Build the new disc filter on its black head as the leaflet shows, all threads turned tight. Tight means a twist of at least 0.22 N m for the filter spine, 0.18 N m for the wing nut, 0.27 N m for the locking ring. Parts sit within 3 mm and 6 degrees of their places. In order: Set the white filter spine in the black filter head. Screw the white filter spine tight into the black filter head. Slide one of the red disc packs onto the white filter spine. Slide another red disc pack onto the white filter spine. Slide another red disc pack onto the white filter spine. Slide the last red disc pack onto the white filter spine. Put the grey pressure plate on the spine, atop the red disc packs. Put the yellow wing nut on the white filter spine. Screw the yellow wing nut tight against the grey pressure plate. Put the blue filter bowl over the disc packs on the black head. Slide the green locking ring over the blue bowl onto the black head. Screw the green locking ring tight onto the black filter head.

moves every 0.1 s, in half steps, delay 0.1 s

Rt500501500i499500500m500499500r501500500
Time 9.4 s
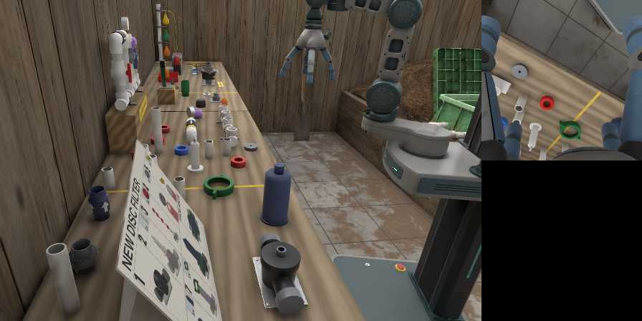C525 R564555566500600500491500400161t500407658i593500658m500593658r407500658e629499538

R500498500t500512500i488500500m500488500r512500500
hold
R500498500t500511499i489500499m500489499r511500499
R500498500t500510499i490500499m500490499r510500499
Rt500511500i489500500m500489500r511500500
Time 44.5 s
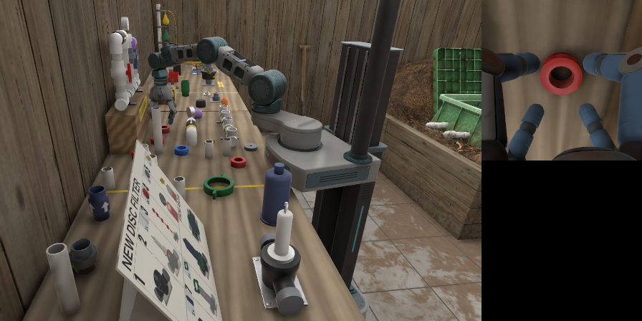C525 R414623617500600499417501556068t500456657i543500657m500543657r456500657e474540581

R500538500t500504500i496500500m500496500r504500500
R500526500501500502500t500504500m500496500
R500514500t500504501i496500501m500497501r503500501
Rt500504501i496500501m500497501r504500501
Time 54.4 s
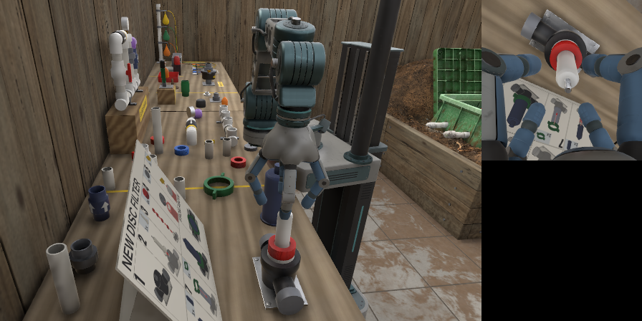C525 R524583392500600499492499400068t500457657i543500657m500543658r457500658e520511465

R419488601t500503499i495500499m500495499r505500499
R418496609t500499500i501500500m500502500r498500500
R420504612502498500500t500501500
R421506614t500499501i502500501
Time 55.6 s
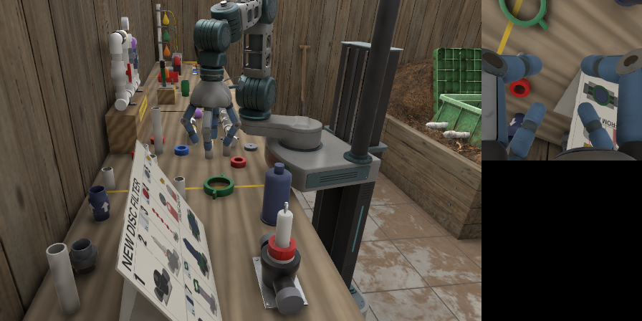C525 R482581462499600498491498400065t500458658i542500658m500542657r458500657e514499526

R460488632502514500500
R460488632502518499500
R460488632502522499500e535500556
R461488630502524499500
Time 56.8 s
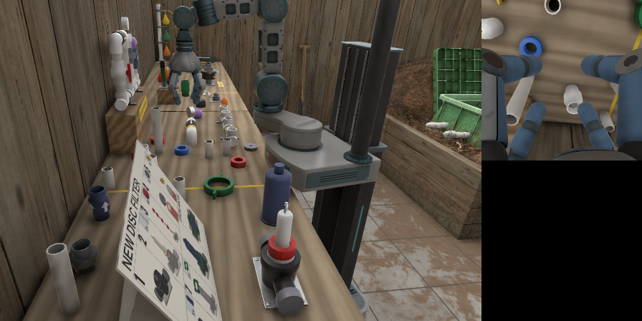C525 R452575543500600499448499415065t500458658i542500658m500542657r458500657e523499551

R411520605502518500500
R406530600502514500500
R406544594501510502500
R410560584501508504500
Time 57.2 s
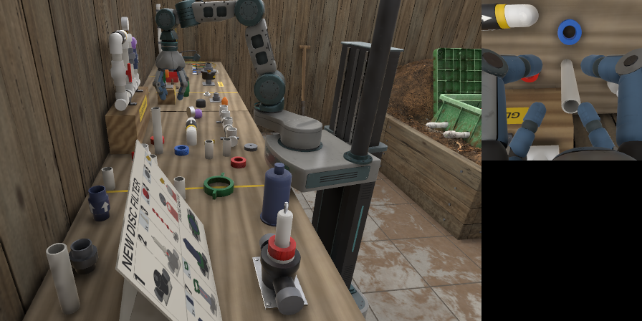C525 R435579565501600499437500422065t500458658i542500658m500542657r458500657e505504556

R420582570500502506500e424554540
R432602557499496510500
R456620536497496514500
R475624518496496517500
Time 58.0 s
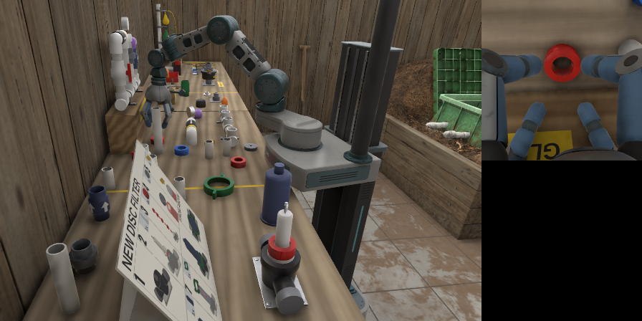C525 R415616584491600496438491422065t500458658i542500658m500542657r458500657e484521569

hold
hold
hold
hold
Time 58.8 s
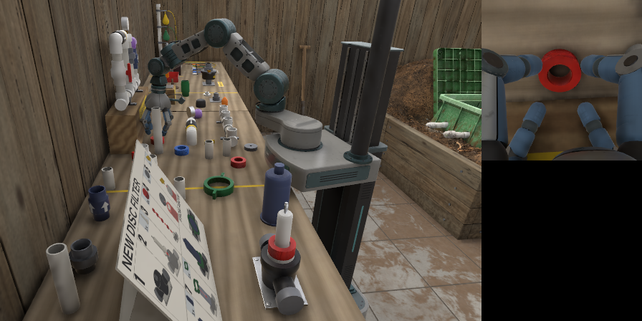C525 R415624583491599495438491422065t500458658i542500658m500542657r458500657e482523569

R500538500i494500499
R500526500t500506500i495500500m500496500r504500500
R500514500t500505500i496500500m500496500r504500500
R500506500t500501500i496500500m500501500r501500500
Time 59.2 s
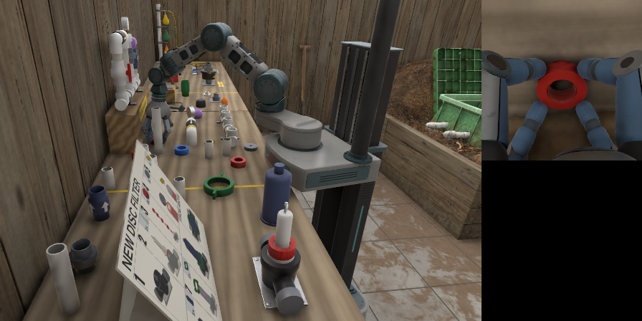C525 R415631583491599495438491422056t500464657i537500657m500539657r462500657e479526569

Rt500502499i497500499m500497499r503500499
Rt500504498i493500498m500492498r507500498
Rt500508497i489500496m500486496r512500496
Ri488500496r512500496
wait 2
R500464500
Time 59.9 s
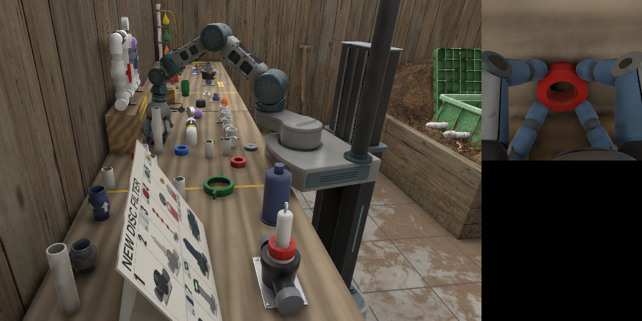C525 R415631583491599496438491422053t500465657i535500657m500537657r463500657e479527569

R500426500
R500390500
R500374498e540460490
R504364491500498498500e538462487
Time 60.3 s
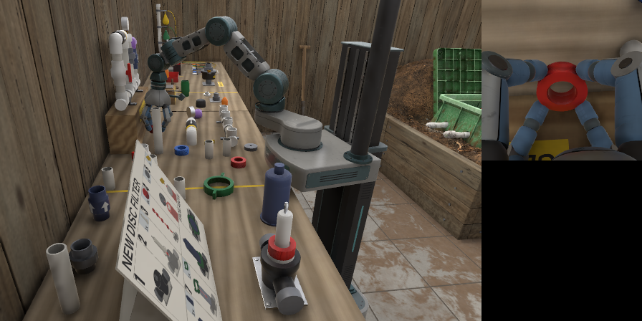C525 R415615583490599496438491422053t500465657i535500657m500537657r463500657e483521568

R513366481501496496500
R527376457504490493500
R541390436505484489500
R555412413504480491500
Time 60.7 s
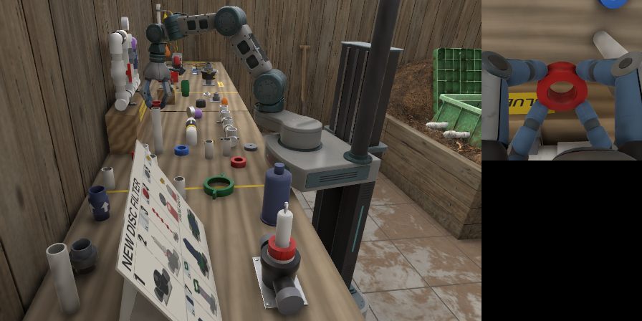C525 R419588577493600497441494419053t500465657i535500657m500537657r463500657e491512564

R565432401501476494500
R571454392501472496500
R572470386500468498500
R575482383499464498500
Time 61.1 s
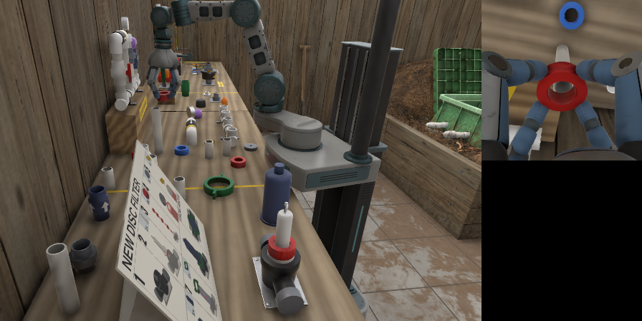C525 R432576557496600499456497410053t500465657i535500657m500537657r463500657e504504555

R576488381499464498500
R574494381498462500500
R572498378498458500500e545494493
R572500378499456498500
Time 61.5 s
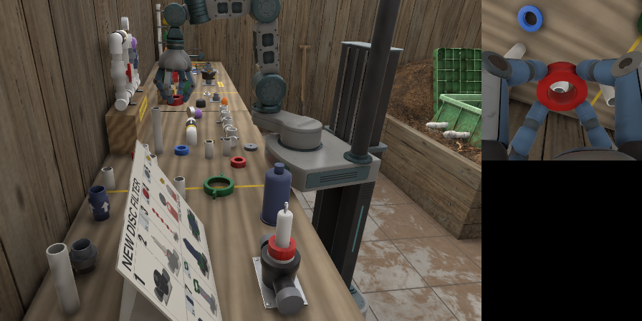C525 R447573533496600498481497402053t500465657i535500657m500537657r463500657e518500549

R572502380499454498500
R569504377499452498500
R569502377499452498500
R567502377499452498500
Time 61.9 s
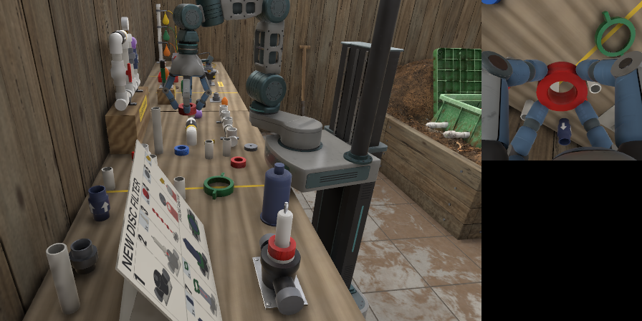C525 R461573508498600497514497401053t500465657i535500657m500537657r463500657e524499548

R567502377500452498500
R567504375500454500500
R567502377498454500500
R564502378496456499500
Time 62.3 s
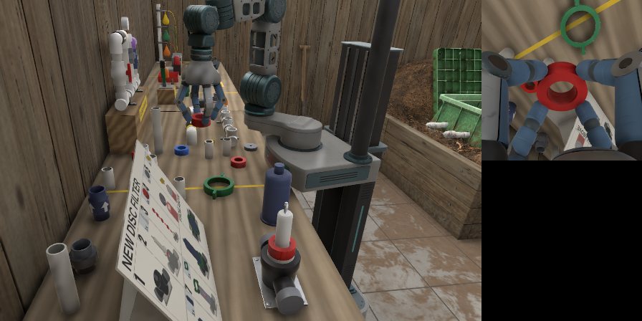C525 R475574482499600497545498411053t500465657i535500657m500537657r463500657e520499542

R564502378499458498500
R565502376499460498500
R565502376498462500500
R566500379496466499500
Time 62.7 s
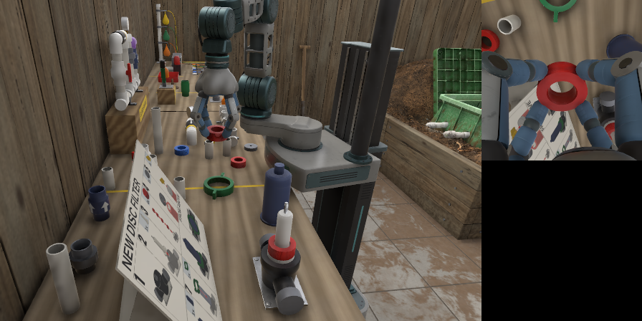C525 R488574457501600496570497428053t500465657i535500657m500537657r463500657e514499529

R566500379496470499500
R566500381498474500500
R566500381498478500500
R566500379498480500500e503524389
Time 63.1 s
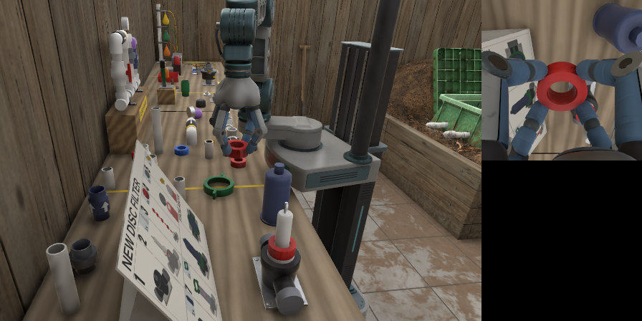C525 R502574432502600496583496444053t500465657i535500657m500537657r463500657e511501508

R566500379500482500500
R568500381500484500500
R567502383500488500500t500506498i489501496r511501497
R562504396497490497500
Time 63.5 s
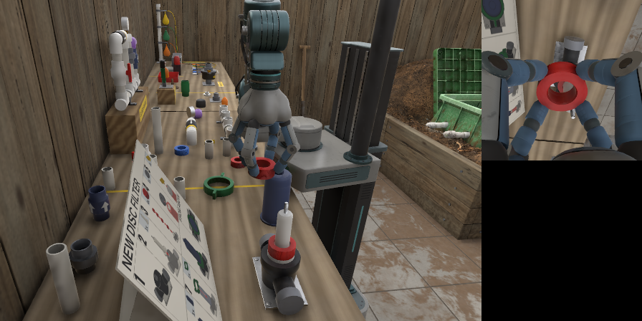C525 R516574407503600497589496455053t500465657i535500657m500537657r463500657e513506484

R551506414491492494500
R531512442489494493500t500506499i489501497r511501497
R517518467i489501497r511501497
R505514487i489501497r511501497
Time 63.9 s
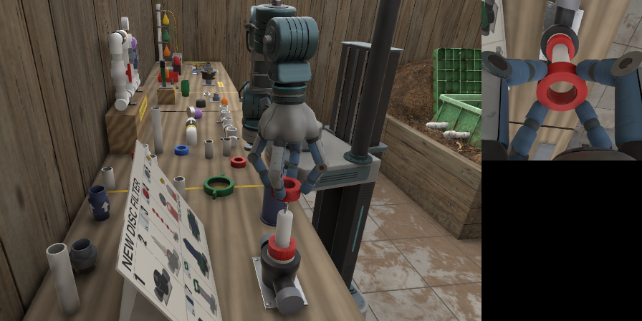C525 R525576391506600493591492460053t500465657i535500657m500537657r463500657e517511467

Ri489501496m499488496r511501497
R500500502498500500500i489501496m499488496r511501497
Ri489501496m499488496r511501497
Ri489501496m499488496r511501497
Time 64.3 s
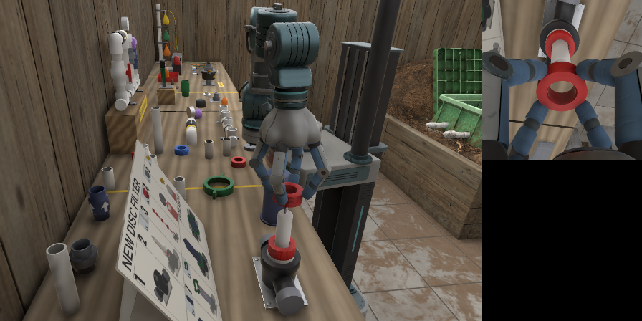C525 R526578390507599492591491460053t500465657i535500657m500537657r463500657e517511466

R500512502i489501496m499488496r511501497
R500534502i489501496m499488496r511501497
R499544504i489501496m499488496r511501497
R500540502i489501496m499488496r511501497
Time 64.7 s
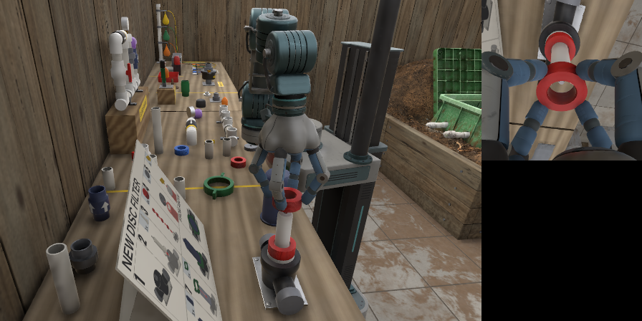C525 R526582390507599492591491460053t500465657i535500657m500537657r463500657e517512467

R500536500i489501496m499488496r511501497
R500542500i489501496m499488496r511501497
R500556500i489501497r511501497
R500572502i489501497r511501497
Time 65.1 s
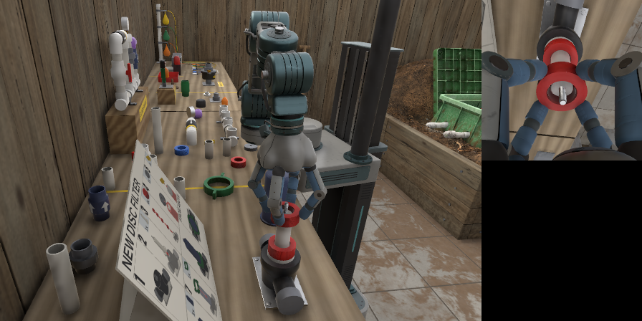C525 R526591390507599492591491460053t500465657i535500657m500537657r463500657e517513466

R500572502i489501497r511501497
R500554500i489501496m499488496r511501497
R502532500i489501496m499488496r511501497
Ri489501496m499488496r511501497
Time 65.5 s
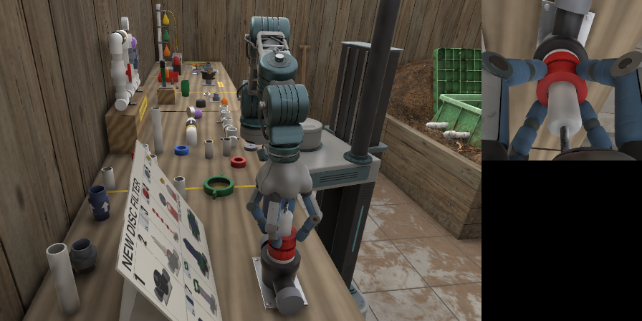C525 R526604390507599492591491460053t500465657i535500657m500537657r463500657e517516464

Ri489501496m499488496r511501496
Ri489501496m499488496r511501496
Ri489501496m499488496r511501496
Rt500505498i492501497m499491497r508501497
Rt500502499i497500499m500497499r503500499
Rt500499500i501500500m500501500r499500500
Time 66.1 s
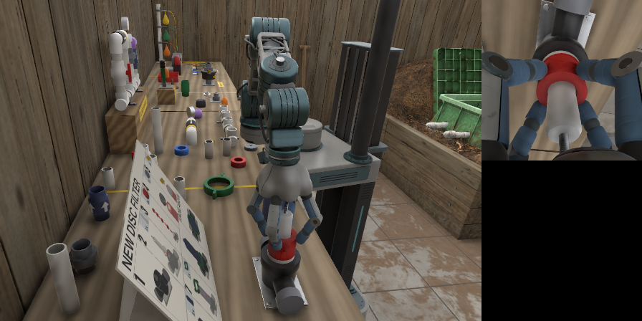C525 R526605390507599492591491460053t500465657i535500657m500537657r463500657e517517464

Rt500497500i503500500m500503500r497500500
Rt500495500i505500500m500505500r495500500
Rt500492500i507500500m500506500r494500500
Rt500495500i505500500m500503500r497500500
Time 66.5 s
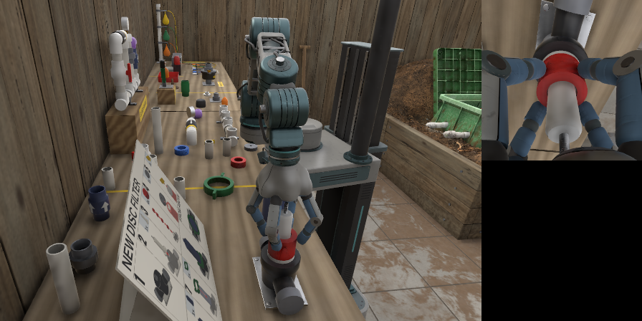C525 R526605390507599492591491460060t500462657i538500657m500540657r460500657e517517464

hold
hold
hold
R500464500t500496500i505500500m500504500r496500500e498498510
R500428500
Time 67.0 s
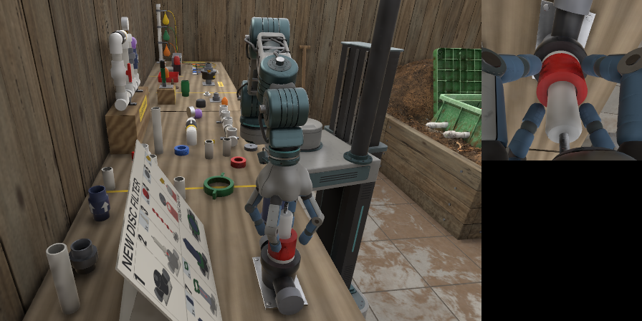C525 R526605390507599492591491460068t500457657i543500657m500544657r457500657e517517464

R498412501t500496500
R499424506
R489450526505500503500
R480472555509498506500
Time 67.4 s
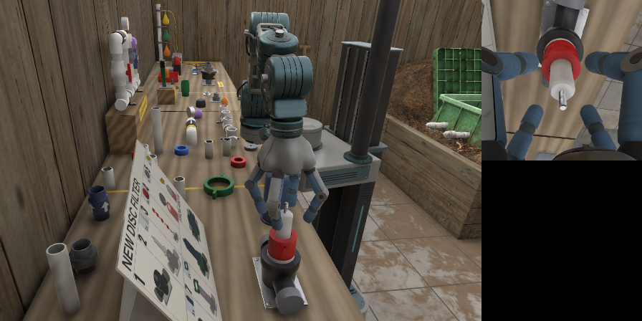C525 R526589391507599492591491460076t500453657i547500657m500547657r453500657e517514467

R461488587507492506500
R445496612501486502500
R431500625498482500500
R427504624498482500500
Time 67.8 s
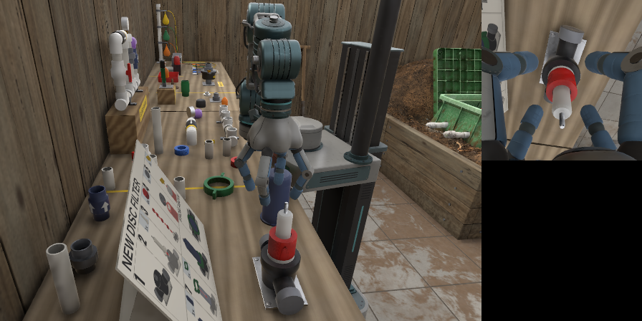C525 R518586407503600495593495465076t500452657i548500657m500547657r453500657e514508481

R421512616500486500500
R412516610502490500500
R405520606
R400524600503500503500
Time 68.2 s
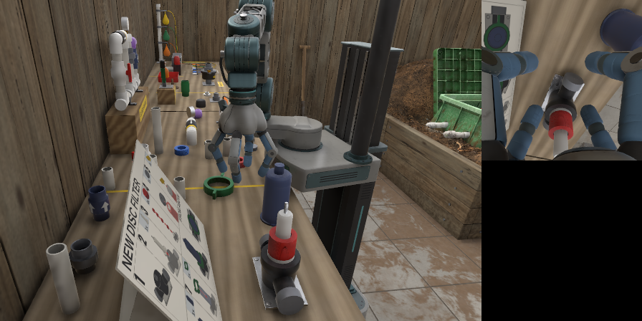C525 R502588431504600494597495475076t500452657i548500657m500547657r453500657e510503504

R394530591505502503500
R389536581505504503500
R384544567503506503500
R380550556503506503500
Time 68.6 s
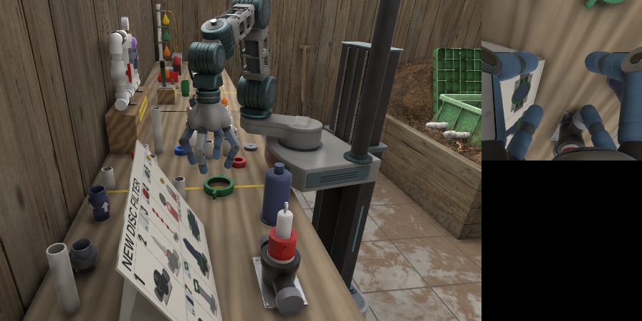C525 R480594451503600497597496474076t500452657i548500657m500547657r453500657e507503514

R378556541503504503500e445530482
R375562528503502503500e433540471
R381566515503502505500e431548464
R392566503
